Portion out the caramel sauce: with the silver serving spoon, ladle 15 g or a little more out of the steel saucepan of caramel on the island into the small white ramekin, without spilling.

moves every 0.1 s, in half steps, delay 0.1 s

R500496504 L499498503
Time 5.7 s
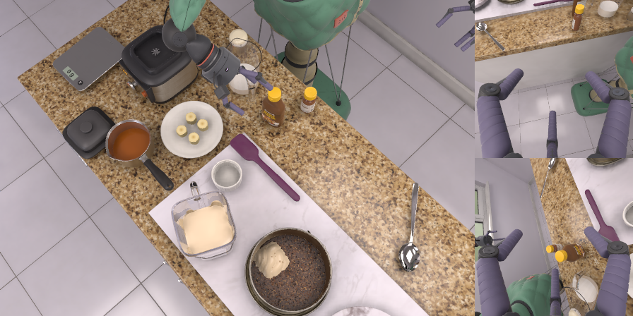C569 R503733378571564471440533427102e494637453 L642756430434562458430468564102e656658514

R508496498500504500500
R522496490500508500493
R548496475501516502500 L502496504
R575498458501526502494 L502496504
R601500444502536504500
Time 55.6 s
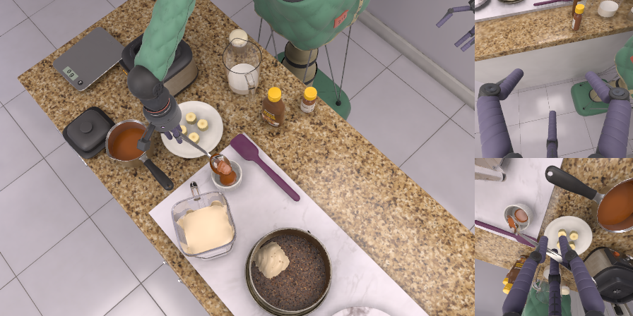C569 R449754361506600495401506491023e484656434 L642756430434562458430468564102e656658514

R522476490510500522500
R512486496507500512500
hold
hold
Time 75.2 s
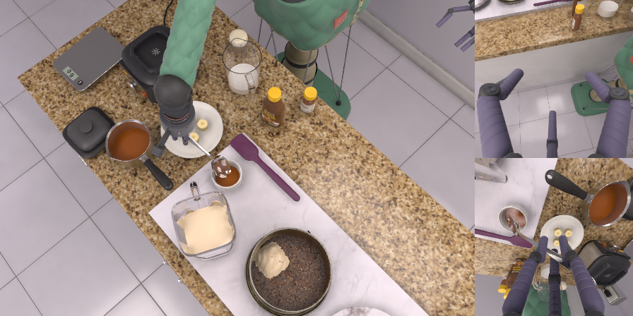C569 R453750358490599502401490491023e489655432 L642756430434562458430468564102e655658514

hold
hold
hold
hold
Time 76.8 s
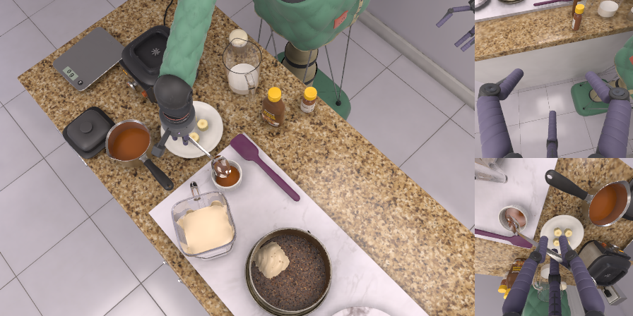C569 R453750358490599502401490491023e489655432 L642756430434562458430468564102e655658514

hold
hold
hold
hold
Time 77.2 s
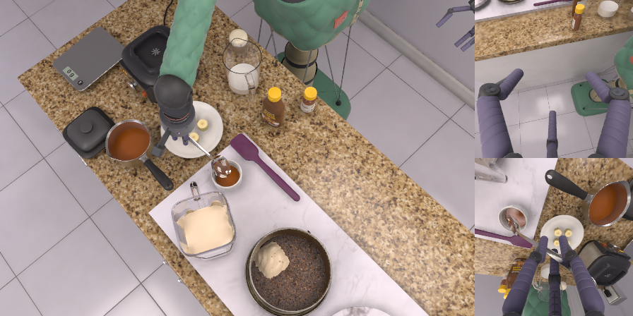C569 R453750358490599502401490491023e489655432 L642756430434562458430468564102e655658514

hold
hold
hold
hold
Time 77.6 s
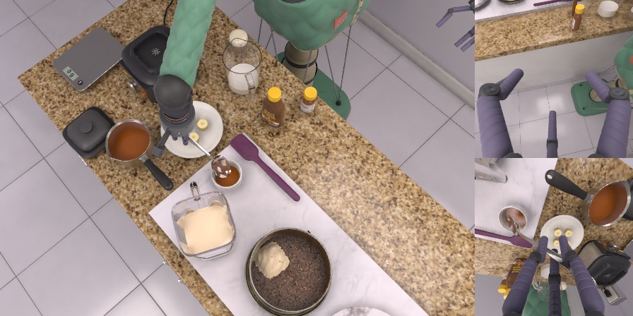C569 R453750358490599502401490491023e489655432 L642756430434562458430468564102e655658514

hold
R497500506497502495500
R490508510496502488500
R480520518491502480500
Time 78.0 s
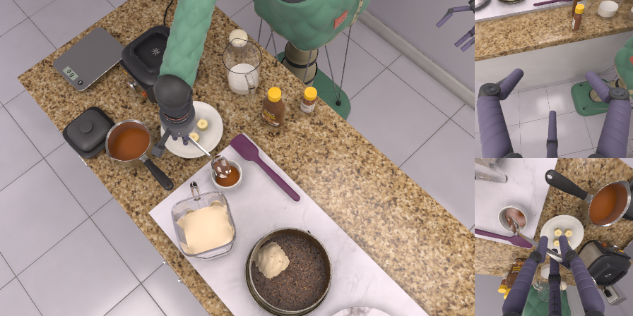C569 R453750358491600502401491491023e489655432 L642756430434562458430468564102e655658514

R471530522486500469500
R464540526482500462500
R462546527480502458500
R461552525477502458500
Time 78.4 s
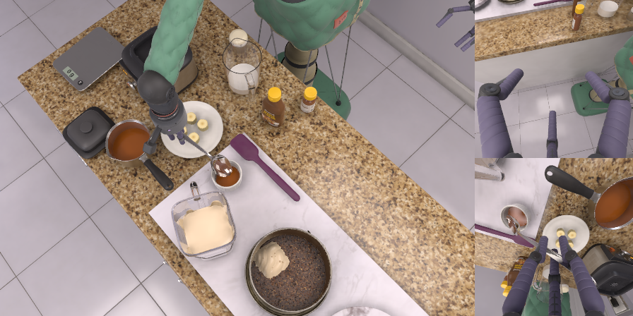C569 R449755361505600497400504491023e485657433 L642756430434562458430468564102e655658514

R465554523476502456500
R467556522474502455500
R467556520474502455500
R467552522475504457500
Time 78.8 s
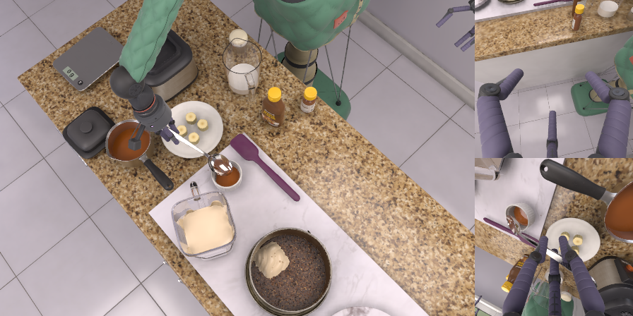C569 R444764364528595485404527490023e475664433 L642756430434562458430468564102e655658514

R461548525477506460500e438582506 Le501500497
R446534535479512468500
R429520549481520474500
R411506563486526482500
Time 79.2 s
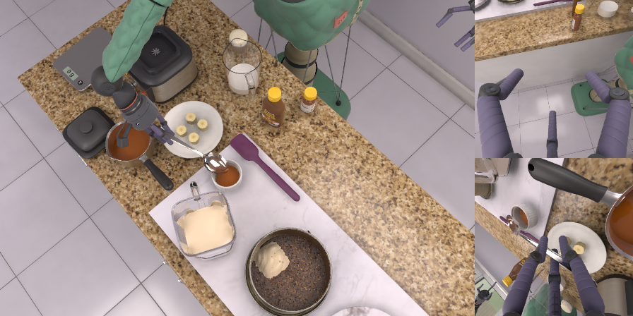C569 R438772367547584472412546489023e465675434 L642756430434562458430468564102e655658514

R401500573491532487500
R397496578494534494500
R396496581498534496500
R399494583500534500500
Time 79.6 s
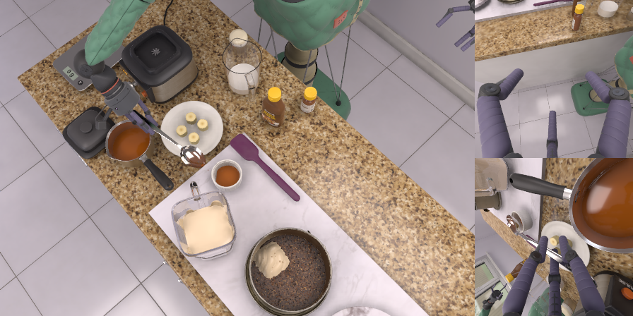C569 R423773377548578460415553499023e458680441 L642756431434562458430468564102e656658514

R402494584503534501500
R405494585505534504500
R407492586507536505500
R412490586511536508500
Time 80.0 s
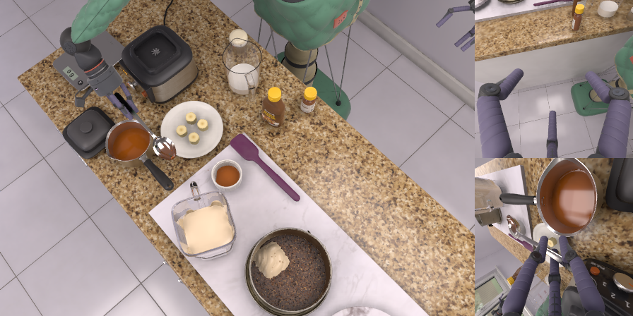C569 R406773392539579452416552517023e452680449 L642756430434562458430468564102e656658514

R417490583514536509500
R428494573514532509500
R442500556516526509500
R462512531517518511500
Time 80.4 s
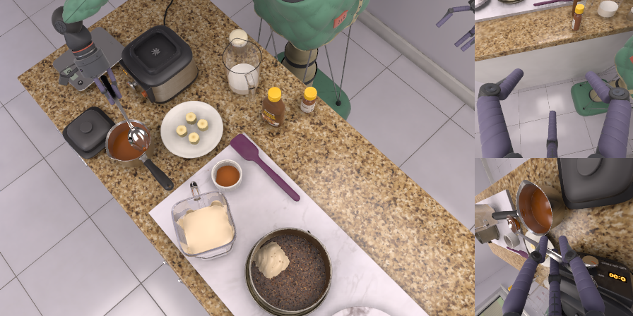C569 R395772402527583451419547534023e451678454 L642756430434562458430468564102e656658514

R481522510520512512500
R496530493522506511500
R505534484522502511500
R508534482518500508500
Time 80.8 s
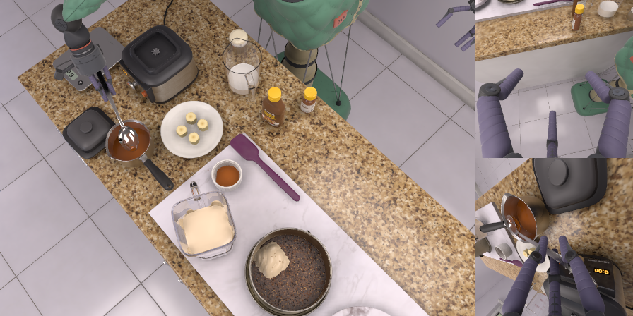C569 R390776406519589458420538546023e451678453 L642756430434562458430468564102e656658514

R509532484513500507500
R508528489507500505500
R505526493504500503500
R504518495
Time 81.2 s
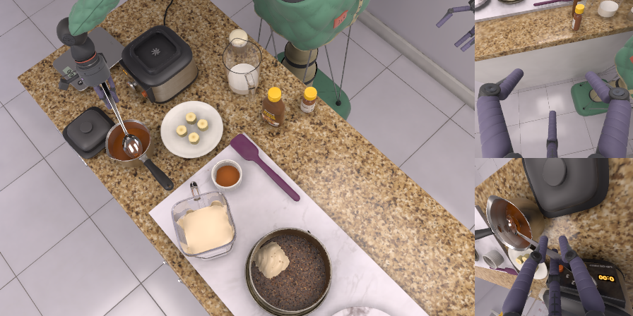C569 R391781403514593466418530549023e452679449 L642756430434562458430468564102e656658514

R503514496500500500523
hold
hold
hold
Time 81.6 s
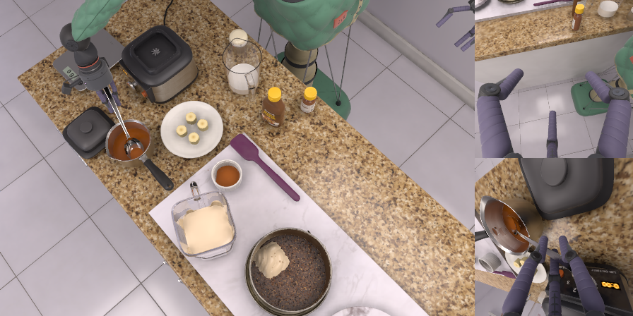C569 R392785401514593467418530549023e452681448 L642756430434562458430468563102e656658514

hold
hold
hold
hold
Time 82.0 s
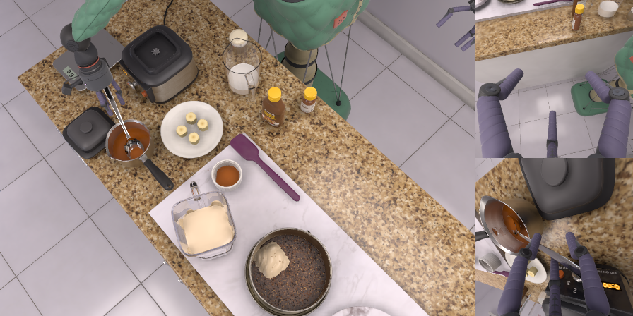C569 R392785401514593467418530549046e452681448 L642756430434562458430468563102e656658514

R501496502500500500503
R503488501
R504476498500500500507
R505454493
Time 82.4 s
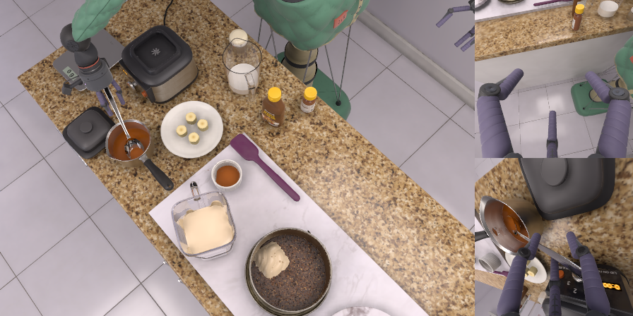C569 R392785401514593467418530549049e452681448 L642756430434562458430468564102e656658514

R506436490497500499513
R502416499494500497500
R496404514487502493520
R485392535479502486500
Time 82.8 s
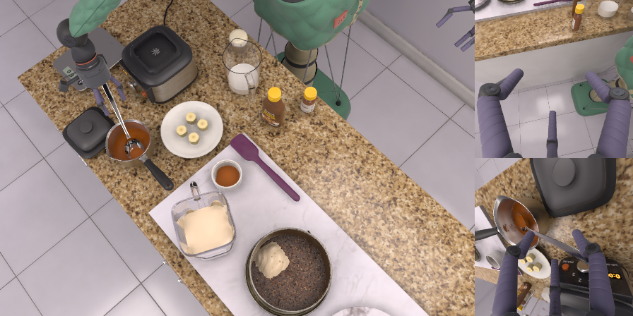C569 R392777400514593466418531549069e454676449 L642756430434562458430468564102e656658514

R476384553470504482521
R471382565466504479500
R471386568466504479511
R477406558470504482500
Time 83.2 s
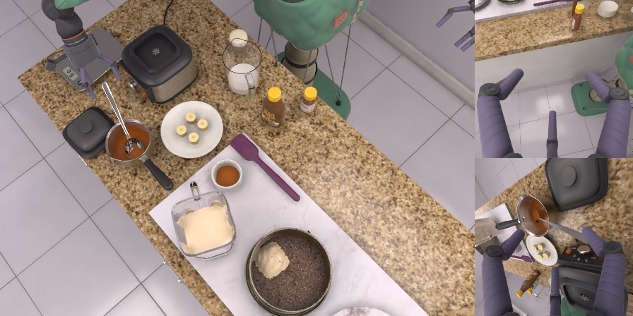C569 R389760406520586454422543546097e454671455 L642756430434562458430468564102e656658514

R481430544477502487500
R487456527486502491500
hold
R499490507496500497500
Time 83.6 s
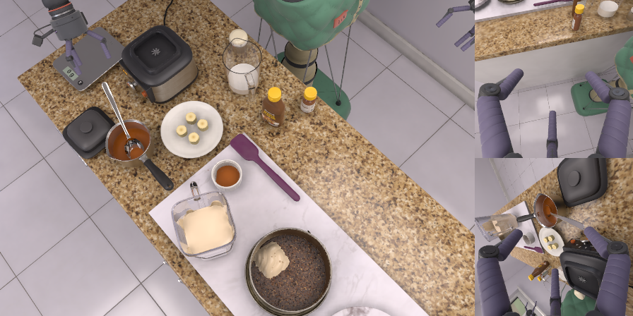C569 R386747413526578443426554541102e451670461 L642756431434562458430468563102e656658514

hold
hold
R500496504
hold
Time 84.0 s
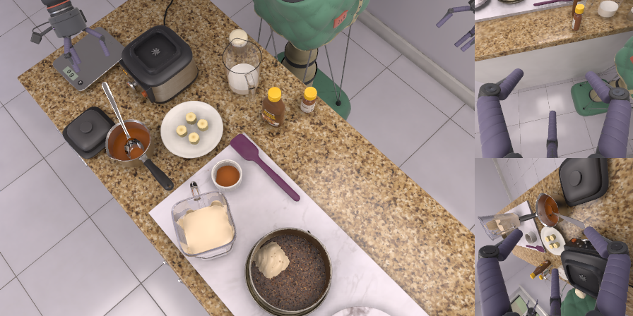C569 R386747414527577442427556540102e451670462 L642756430434562458430468564102e656658514

hold
hold
hold
hold
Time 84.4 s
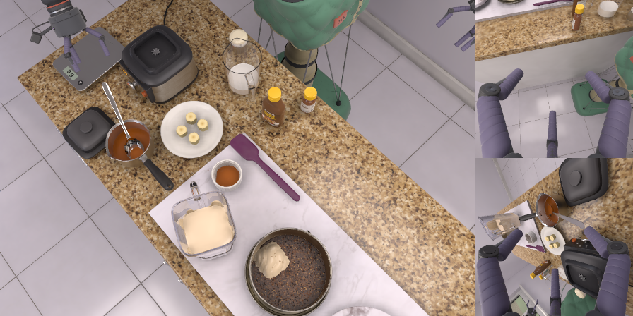C569 R386746414527577442427556540102e451670462 L642756430434562458430468564102e656658514

hold
hold
hold
hold
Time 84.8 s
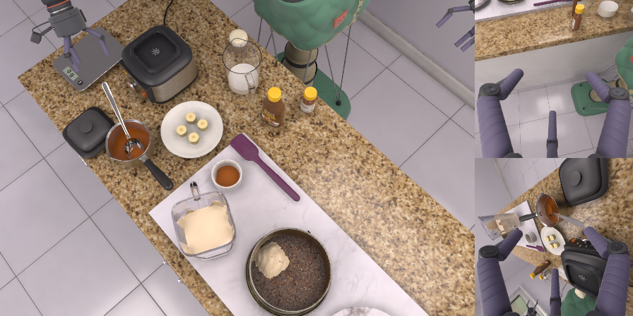C569 R386746414527577442427556540102e451670462 L642756430434562458430468564102e656658514

hold
hold
hold
hold
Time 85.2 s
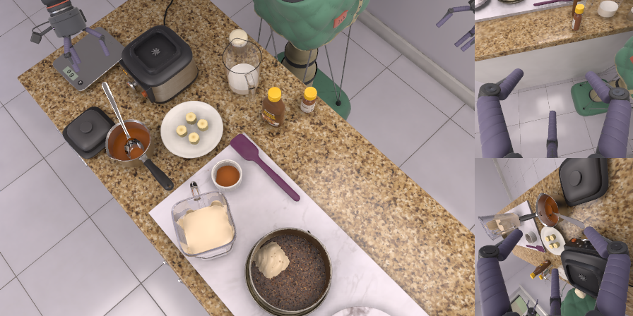C569 R386746414527577442427556540102e451670462 L642756430434562458430468564102e656658514

done
